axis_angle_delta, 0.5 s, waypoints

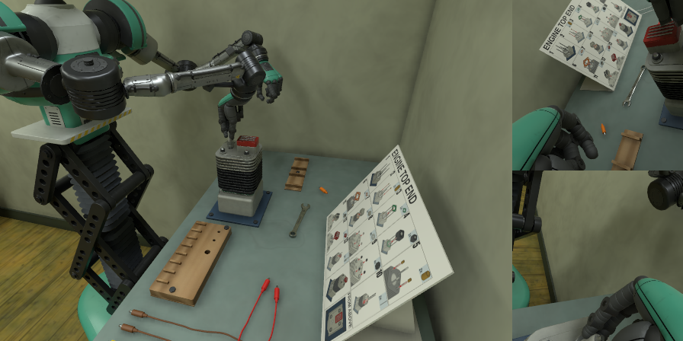R 446 67 255, 0 -1 -100, -73 68 -1, 3, tips 15 37 124, 24 54 125, 7 55 126, -10 40 63, -21 39 57. L 491 311 278, -1 2 -100, -77 64 2, 10, tips 18 -29 106, 18 -64 108, 7 -44 74, -10 -40 66, -21 -39 59. Base. Camera 747 -676 582, -25 83 -49, 96 28 -1

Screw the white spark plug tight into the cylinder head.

right position: -0.1 -0.1 0.1; rotation: 0.00 0.00 -1.00 59.1; gripper: 0.0; thumb: 0.2 1.8 -0.6; index: -0.1 -0.7 -0.3; middle: -0.1 -0.9 -0.5; ring: 0.0 0.0 -0.5; little: 0.0 0.1 -0.3
left position: 0.0 -0.1 0.0; gripper: 1.0; thumb: 0.0 0.1 0.0; index: 0.0 0.0 0.0; middle: 0.0 0.0 0.0; ring: 0.0 0.0 0.0; little: 0.0 0.0 0.0
base: 0.0 0.0 0.0
